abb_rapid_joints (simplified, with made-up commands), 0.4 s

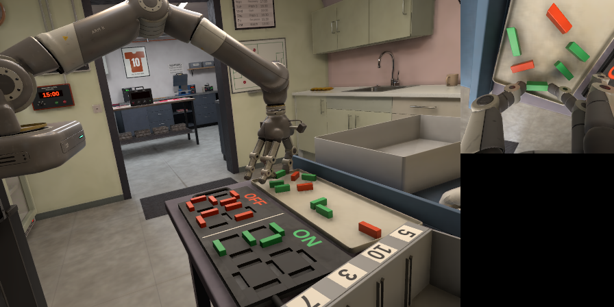R joints -23 62 -25 72 9 63 129, 719 96 39, -3 -2 -100, -88 -47 4, 40, tips 0 -33 176, 30 110 169, 0 30 178, -30 109 169. Torso joints 841. Camera 398 -765 337, 19 95 -24, 97 -22 -11
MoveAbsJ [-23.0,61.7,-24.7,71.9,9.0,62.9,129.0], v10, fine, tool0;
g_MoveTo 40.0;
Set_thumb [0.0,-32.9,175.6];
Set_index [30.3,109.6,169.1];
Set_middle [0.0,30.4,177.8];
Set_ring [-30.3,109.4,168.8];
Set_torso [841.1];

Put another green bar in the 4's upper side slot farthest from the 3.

MoveAbsJ [-20.7,55.7,-26.3,78.4,8.8,63.1,126.2], v200, fine, tool0;
g_MoveTo 25.0;
Set_thumb [0.0,-29.8,174.7];
Set_index [30.3,115.2,164.4];
Set_middle [0.0,25.8,176.7];
Set_ring [-30.3,107.6,170.0];
